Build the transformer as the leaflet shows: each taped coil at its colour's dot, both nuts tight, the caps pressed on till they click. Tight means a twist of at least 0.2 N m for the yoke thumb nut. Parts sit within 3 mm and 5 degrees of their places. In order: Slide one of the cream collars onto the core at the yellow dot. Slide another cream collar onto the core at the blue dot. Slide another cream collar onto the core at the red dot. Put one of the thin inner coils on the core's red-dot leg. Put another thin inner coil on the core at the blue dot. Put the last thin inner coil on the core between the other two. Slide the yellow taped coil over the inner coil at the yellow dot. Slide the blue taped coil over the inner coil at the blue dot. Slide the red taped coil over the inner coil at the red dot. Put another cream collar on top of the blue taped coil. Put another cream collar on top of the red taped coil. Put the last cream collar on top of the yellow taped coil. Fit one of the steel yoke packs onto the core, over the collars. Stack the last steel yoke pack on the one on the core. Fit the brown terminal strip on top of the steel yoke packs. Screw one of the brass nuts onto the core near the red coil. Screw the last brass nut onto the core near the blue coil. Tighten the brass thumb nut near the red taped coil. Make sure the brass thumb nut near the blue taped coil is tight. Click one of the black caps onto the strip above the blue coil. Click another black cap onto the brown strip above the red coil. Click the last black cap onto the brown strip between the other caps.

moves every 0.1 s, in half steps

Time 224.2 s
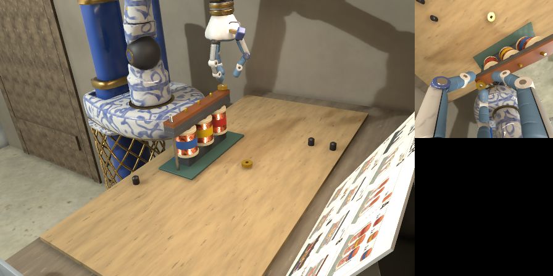C527 R503570472500600501400500502035t500474646i522512647m478513646e449484526

R521514423498410499500e528516435
R520524425498410499500
R519534426498410499500
R517542433498410499500
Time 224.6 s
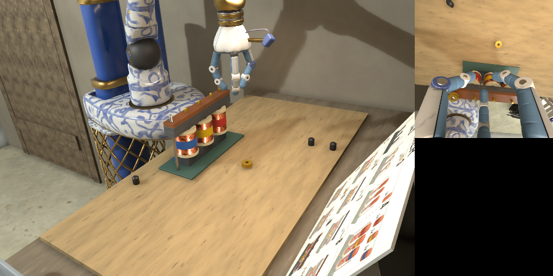C527 R507574458500600501416500446035t500474646i522512647m478513646e455489512

R516548439498410499500
R514556445498410499500
R513564451498410499500
R512570460498410499500
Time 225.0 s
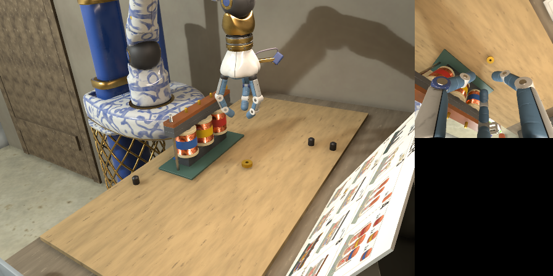C527 R510587444499600501475501403035t500474646i522512647m478513646e459495498

R508574469498410499500e502536444
R506576480500410500500e499536447
R503572488500428500500
R503566495498458499500
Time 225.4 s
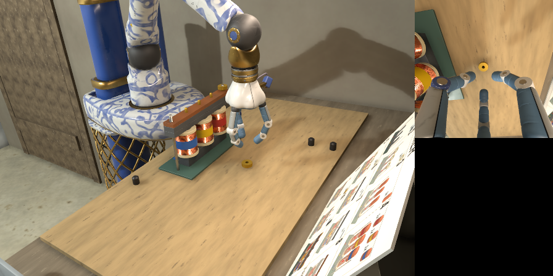C527 R512603438499600501536501407035t500474646i522512647m478513646e460503487

R501548498499482497500
R500522500
R500506500
hold
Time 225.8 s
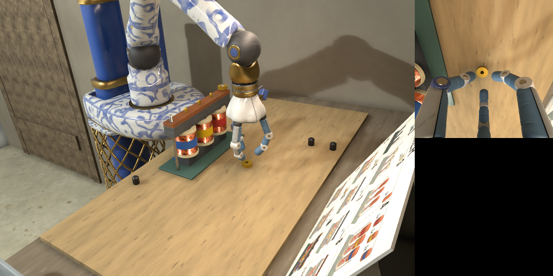C527 R512609438500600500543500410035t500474646i522512647m478513646e461505485

R500500500
hold
hold
R498522506t500497500i503502500m497502500
R497542508
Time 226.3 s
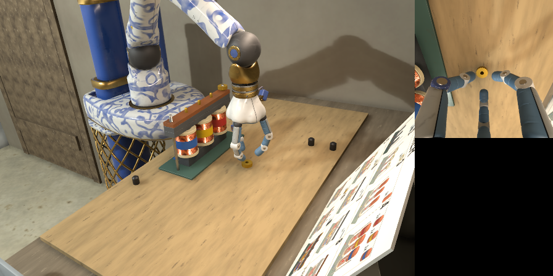C527 R512611439500600500543500410037t500473646i523513647m477513646e461506484

R498544506
R499534502
R499520502
hold
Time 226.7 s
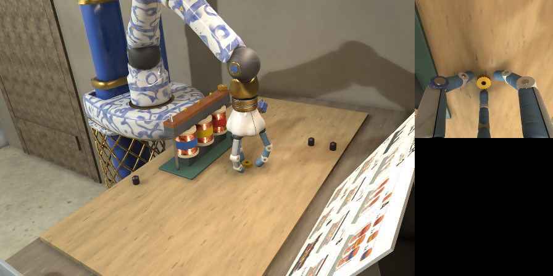C527 R512618439500600500543500410042t500471646i525514646m475515646e462508482

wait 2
Rt500502500i498499500m502499500
Rt500504500i496498500m504497500
hold
Rt500504500i496498500m504497500
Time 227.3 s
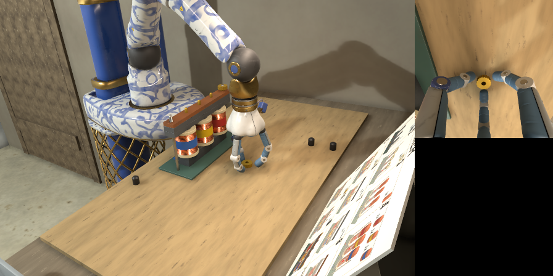C527 R512618439500600500543500410036t500474646i522513646m478513646e462508482

Rt500504500i496498500m504498500
Rt500504500i496498500m504498500
Rt500504500i496498500m504498500
Rt500504500i496498500m504498500
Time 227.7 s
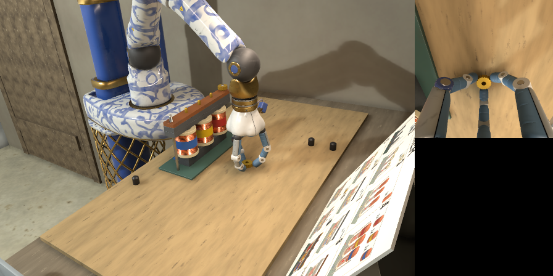C527 R512618439500600500543500410026t500479646i518511646m482511646e462508482

Rt500504500i496497500m504498500
Rt500502499i497498498m503498498
Rt500509495i488492493m513493493
Rt500516491i479488487m521488487
